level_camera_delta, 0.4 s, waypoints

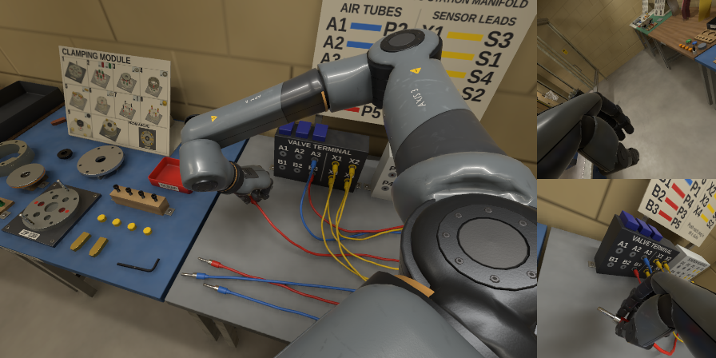R -42 508 397, -3 100 7, 82 -2 57, 7, tips 17 35 123, 24 58 125, 6 59 124, -14 43 56. L -542 99 -218, -1 100 0, 99 1 -14, 22, tips 16 -28 124, 25 -66 124, 6 -66 124, -13 -40 66. Base. Head -35 48. Camera 609, 0 74 67, 100 0 0

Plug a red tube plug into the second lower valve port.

R555506509500549497493t506532485i498481492m500487493r500500500 L500500500500500500501t500500500i500500500m500500500r500500499 B500500500
